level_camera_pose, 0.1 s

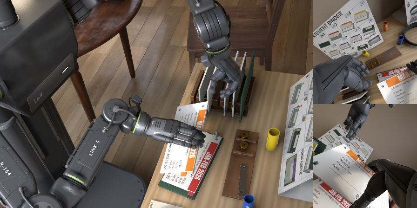R -17 772 586, 51 86 -2, 82 -49 -31, 81, tips 14 -19 99, 18 97 100, 3 97 100, -11 97 99, -24 91 83. L 83 690 679, -40 91 0, -91 -40 10, 14, tips 13 -27 104, 20 -53 106, 5 -53 105, -9 -34 55, -18 -32 50. Base. Camera 915, -9 72 68, 99 12 0
R496693397551586498582451469081t500500500i500500500m500500500r500500500l500500500 L521672420460591500409460510014t500500500i500500500m500500500r500500500l500500500 B500500500

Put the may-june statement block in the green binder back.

R497694399541591500585461466081t500508503i500496502m500499501r500499501 L528675434475597500405475517013r500500499l501500500
